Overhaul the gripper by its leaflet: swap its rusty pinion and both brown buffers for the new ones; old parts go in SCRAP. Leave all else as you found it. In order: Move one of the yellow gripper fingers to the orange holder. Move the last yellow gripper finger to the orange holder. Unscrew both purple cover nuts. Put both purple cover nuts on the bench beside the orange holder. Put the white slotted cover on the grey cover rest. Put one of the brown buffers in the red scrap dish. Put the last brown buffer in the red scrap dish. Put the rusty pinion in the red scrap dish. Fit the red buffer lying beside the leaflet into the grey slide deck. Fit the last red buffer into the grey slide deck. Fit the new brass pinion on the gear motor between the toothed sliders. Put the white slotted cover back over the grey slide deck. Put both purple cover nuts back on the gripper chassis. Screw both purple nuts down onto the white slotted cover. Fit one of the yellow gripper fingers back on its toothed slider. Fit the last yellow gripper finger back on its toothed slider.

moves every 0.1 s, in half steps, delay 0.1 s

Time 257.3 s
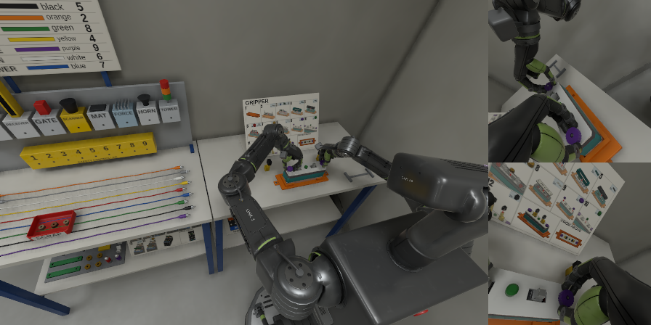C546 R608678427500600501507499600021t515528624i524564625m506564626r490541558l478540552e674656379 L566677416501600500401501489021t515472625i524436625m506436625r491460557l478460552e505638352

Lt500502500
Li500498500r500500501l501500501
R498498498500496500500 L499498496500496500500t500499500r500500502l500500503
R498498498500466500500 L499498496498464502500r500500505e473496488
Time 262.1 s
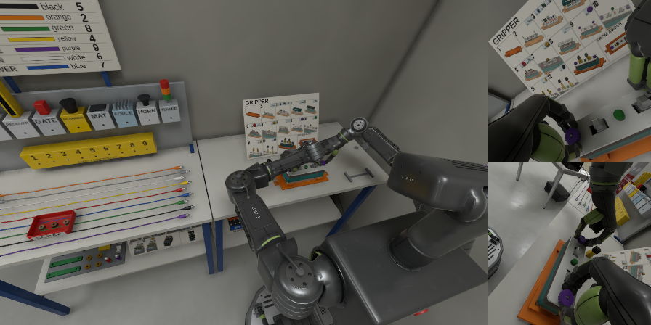C546 R608678427501600501401501489020t514529624i524565625m506564624r490540563l479539557e679649379 L566678416501600498529498404019t516471625i524437625m506436625r490460564l479461557e507638353

R498498498502598500500 L498498500502600498500r500500497
R498498500502592500500r500500497l500500498 L498498500500594498500r500500497l500500498e464490481
R498498500502590500500l500500498 L498498500500590498500
R498498498502590500500r500501497l500500498 L498498500501588496500r500499497l500500498
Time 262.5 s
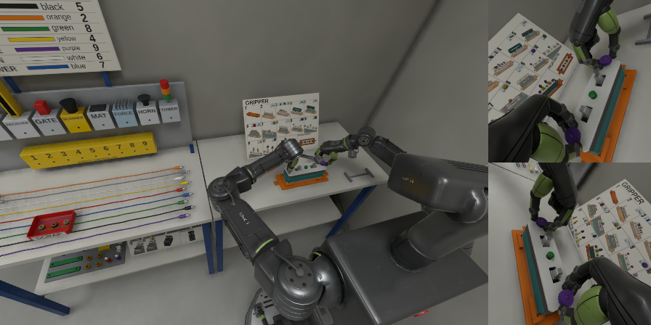C546 R608678427501600500418501558020t514529624i523564625m507563625r490540560l479540554e688649373 L566678415500600498458498409019t516471625i524437625m506436625r490460560l479460554e496637348

R498498498502588500500 L500498498501586496500
R496496497502588500500 L500498498500588498500
R496496497502592498500t502513497m499495498r499501499l500501499 L500498498500590498500t499486496r499499499l500499499
R496496497502580498500t502508498i500497499m500497498r500501499 L500498498501578496500t499492498i499504499m500504499r500499499e551492528
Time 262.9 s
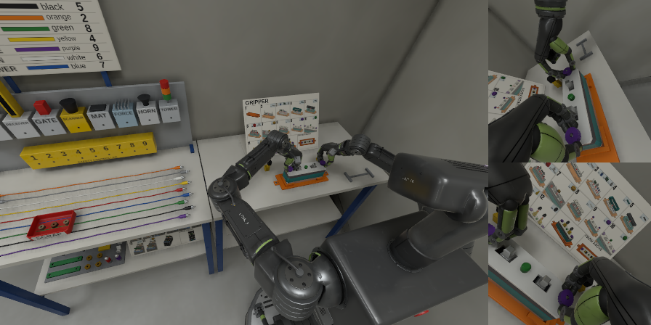C546 R608678427500600500471500596020t515529624i523564625m507563625r490541558l479540552e683651376 L566678416500600499411499454019t516471625i524437625m506437625r490459558l479460552e499639349

R496496497502542498500t500501500i500499500m500499500r500499500l500500501 L500498498501544496500t500499500i500501500m500501500r500500501l500500501
Rt501498500i500502500m501502500r500499501l500499501 Lt500502500i500498500m500498500r500501501l500501501
Rt501497500i500503500m500502500 Lt500503500i500496500m500496500
Lm500496500
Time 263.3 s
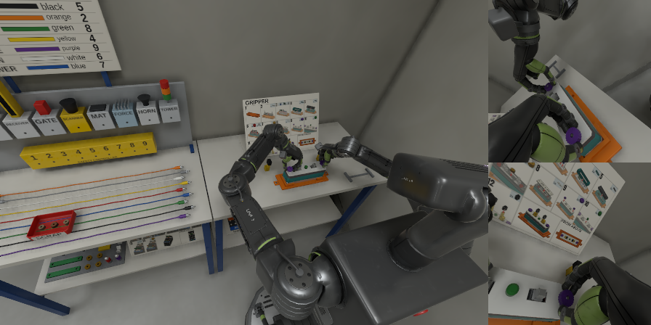C546 R607678427500600500507500600022t514528624i524565625m507564625r490541558l479540552e675653379 L566677416501600499401501489021t517473625i524437626m506436625r490459558l478460553e505638353

hold
hold
Rt500501500 Lt499500500i500499500r500500503l501500502
R500496498500498500500m500501500r500500502l501500502 L499498496500496502500
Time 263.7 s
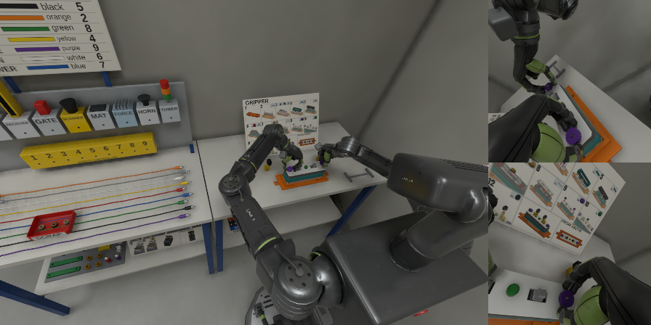C546 R607678427500600500506500600026t515526624i524567625m506566625r490541558l478540553e675653379 L566677416501600499401501488027t516475625i524433626m506433625r490460558l478460553e505638353

R500496500500470500500l501500504 L498498498500468502500r500500502
R500498500500434500500m500501500r500501504l501499503 L498498500500434502500r500500501l500500501
R502498498500416500500m500501500r500500503l500499502 L498498498500416502500r500500502l500500502
R502498498500412500500l500500502 L499496496502412500500t500499500
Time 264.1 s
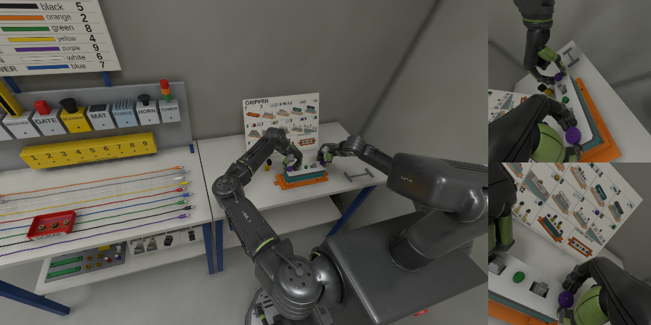C546 R607678427501600500474500597027t515526624i524567625m506567625r490541561l479539556e680652377 L566678416500600498410499457027t516475625i524432626m506432625r490460561l479460555e500638350

R500498498500414502500r500500502e537480483 L501496496500414500500r500500502e482504485
R500498498498414502500r500500502 L500496498500414500500r500500502l500500502
R500496500500410500500l500500501 L500498500500410500500t499500500r500500502e515506508
R498496500500408502500r500500502l500500501 L498498500500408500500r500500502l500500502
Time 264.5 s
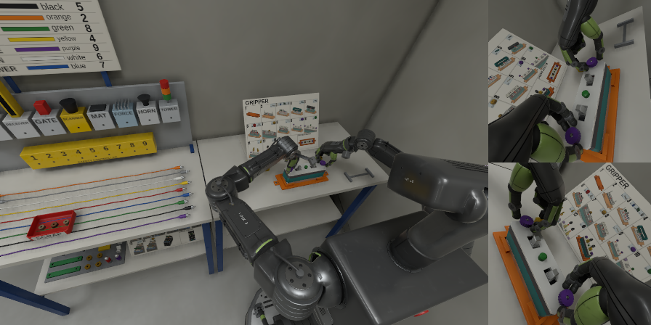C546 R608678427501600500421501561026t515526624i524567625m506568625r490541564l479539558e688648373 L566678416500600499454499411027t516474625i524432626m506432625r490460564l478460558e495637347

R498496498498404502500l500500501 L498498498500404500500r500500502
R499496496500398500500t500505500i500495500m500495500r500500502l500500501 L498498498500398502500t500493500i499506500m500505500l501501501
R499498496500394500500 L498498498500394502500
R498498498500400500500t500505500i500495500 L499498496498400502500t500498500i500506500m500505500e582496532
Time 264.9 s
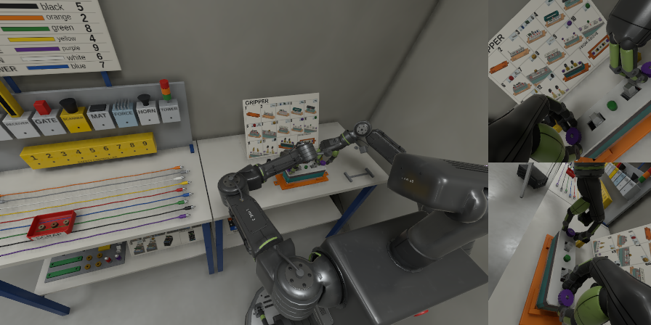C546 R608677427500600501400500493023t515528624i524565625m506565625r490541566l478539559e682648378 L566678416501600499525499403023t514473625i524435626m506435625r490460566l479461559e504638352

R498496498500440500500t500502499i500499499m500500499 L499498496498438502500t501496499i500502500m500501500
R498496498500490500500t500508498i499497499m500498499r500500498l501500499 L498498498500490502500t502491498i499504499m500503499r500500499
R499498496500548498500t500513496i499495498m500496498r500500497l501500497 L499498496500548502500t503485496i499505498m500505498r500500497l500500498
R498498498502590498500t500513496i499494498m500495498 L498498498500588500500t503482495i499507497m500506497
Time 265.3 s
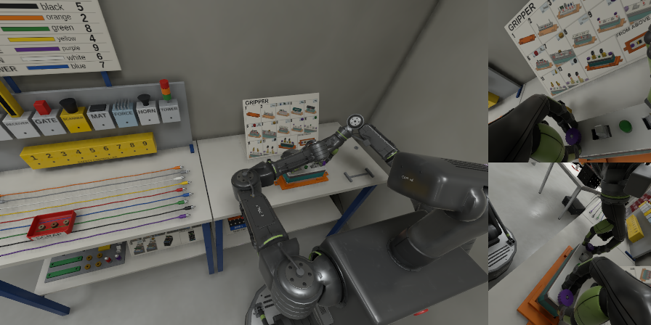C546 R608678427500600500407500464021t515529624i524564625m506564625r490541565l479539559e673646383 L566678416500600499552499415021t513473625i524437626m506436626r490460566l479461559e514637356

R498498498502604500500t502513496i499494498m500494498r500500497e573502458 L498498498500602498500r500500497l501500497e426500469
R498498500502602502500r500500497l501500498 L498498498500604498500r500500497
R498498500502596502500l501501498e536504475 L500498500500598498500t500485496r500500497l501499497e451494473
R498498500502594500500t502513497r500500497l500501498 L500498500500594498500m500507498r500500497
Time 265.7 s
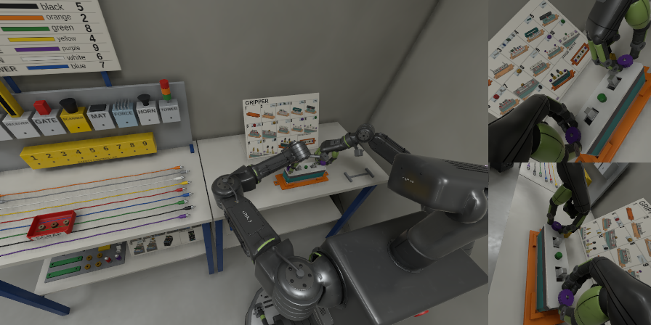C546 R608678427500600501407500537020t515529624i524564625m507564625r490540562l479539555e686647375 L566678415500600499480499402019t515470625i524437625m506436625r490460562l480461556e500638350

R498496500502590500500m499495499l500500498 L500498500500590498500
R498496500502588500500r500500497l500500498 L498498500501586496500r500499497l500500498
R498498500502588500500 L498498498501586496500
R498496500500590500500 L500498498500588498500
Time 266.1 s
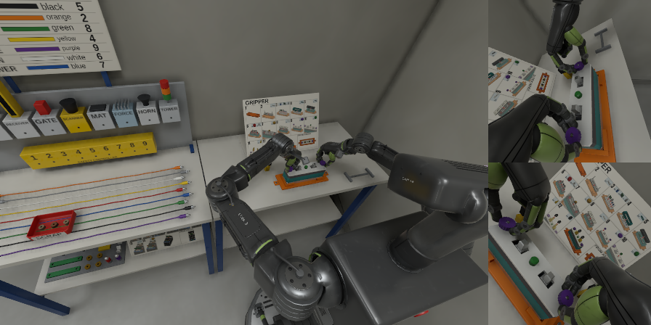C546 R607678427500600501450499587020t514529624i524563625m506563625r491540559l479540553e688649374 L566678416500600499424499435019t515471625i524437625m507437625r491460559l479460553e496638347

R498496500500592500500i499495499m500496498r499501498l500501499 L500500498500592498500r499499498l500499498e552498530
R498496498502576500500t501508498i500497499m500498499r500501499 L500498498500576498500t500491498i499504499m500503499r500500499l500500499
R500496498502540498500t501501500i501500500m500499500r500500501l500500501 L500498498502540498500t500499500i500501500m500501500r500500501l500500501
R500496500498494498500t501498500i500502500m500502500l500499501 L501498496502494500500t500502500i500498500m500498500
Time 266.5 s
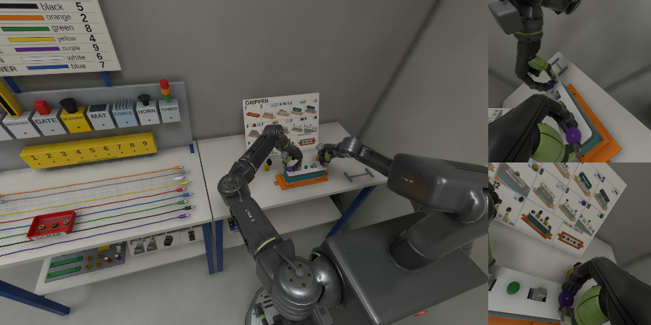C546 R607678427499600501506499600020t513529624i524563625m506564625r490541557l479541552e677652379 L566678416501600499401500487020t516472625i524437625m507437625r490459557l479460552e505638352

R500498500498448498500t501497500i500503500m500503500r500499501 L498498498500446502500t499503500i500496500m500495500r500500501e460492482
R500498498498418498500 L498498498500418502500
R501498496498412498500i500501500 L499498496500414502500
R500500498498414500500t500501500 L499498496500416500500r500500502l500500502e476498486
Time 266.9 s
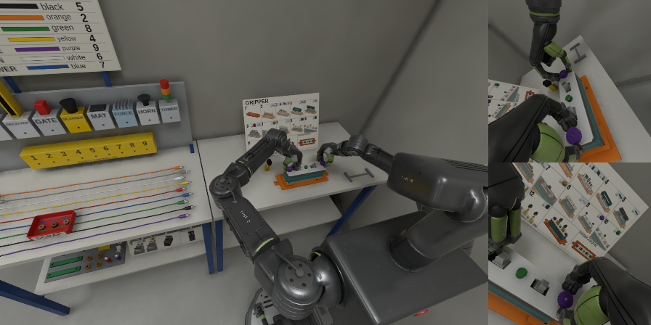C546 R607677427500600501473499596026t514525625i524566625m506566625r491540559l478540553e683650376 L566678416500600499411499455026t515475625i524433625m507433625r491459558l479460553e498636349

R500500498498416500500m500501500r500500502l501500502e528480488 L498496498500416500500t500500499r500501504l501502503e493514493
R500498498498414500500t501501500i500501500l500500503 L498498498500414500500
R500498498498410502500r500501504l500500503 L500496498500410500500t500499500r500501503l500501503
R500498498498406502500r500500504l500500503 L500498498500406502500l500500502
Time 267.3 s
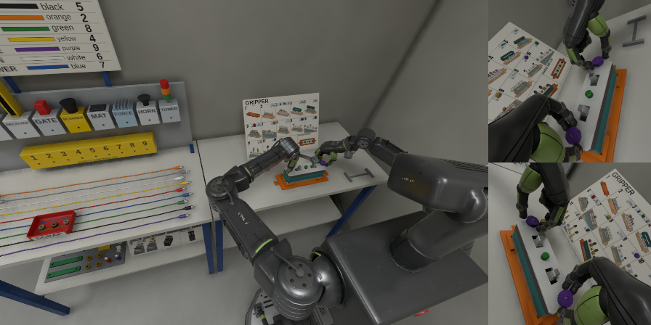C546 R607678427501600501416500555026t514526625i524566625m506567625r491540560l479540555e689647374 L566678416501600498462499408027t515475624i524433625m507432625r491460562l479462556e495637347

R498498498498402502500t500502500i500501501m500499500r500500504l500499504 L498496498500402502500t500499500i499501500m500501500r499499504l500499503
R498496498498396500500t500506500i500497501m500495500r499500504 L498498498500396502500t500494500i499505500m500505500
R499496496500392500500 L498498498499392504500t500494500i500505500
R497496495500418500500t500505500i500494500m500495500 L499498496499418504500t500499500i500505500m500505500e571496527
